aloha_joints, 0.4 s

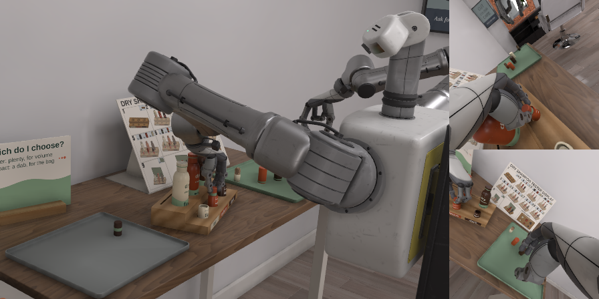R joints 59 127 -70 138 80 -36 41, 446 -503 1051, 0 0 -100, 100 1 0, 37, tips 14 24 134, 26 77 136, 7 78 136, -11 44 71. L joints 104 24 -102 92 115 -25 -13, 587 -173 919, -1 -2 -100, -3 100 -2, 11, tips 16 -37 133, 26 -65 135, 6 -64 134, -11 -46 60. Torso joints 679. Base. Camera -295 1131 1497, 52 -80 -28, -82 -56 7
[1.808, 0.415, -1.773, 1.611, 2.009, -0.436, -0.230, 0.11, 0.016, -0.037, 0.133, 0.026, -0.065, 0.135, 0.006, -0.064, 0.134, -0.011, -0.046, 0.060, 1.036, 2.220, -1.226, 2.411, 1.403, -0.634, 0.711, 0.36, 0.014, 0.024, 0.134, 0.026, 0.077, 0.136, 0.007, 0.078, 0.136, -0.011, 0.044, 0.071, 0.679, 0.000, 0.000, 0.000]

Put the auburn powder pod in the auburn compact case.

[1.799, 0.407, -1.783, 1.608, 1.997, -0.423, -0.226, 0.00, 0.012, -0.051, 0.128, 0.024, -0.057, 0.132, 0.006, -0.059, 0.132, -0.011, -0.046, 0.060, 1.036, 2.220, -1.226, 2.411, 1.403, -0.634, 0.712, 0.36, 0.014, 0.024, 0.134, 0.026, 0.078, 0.136, 0.008, 0.078, 0.136, -0.011, 0.044, 0.071, 0.679, 0.000, 0.000, 0.000]
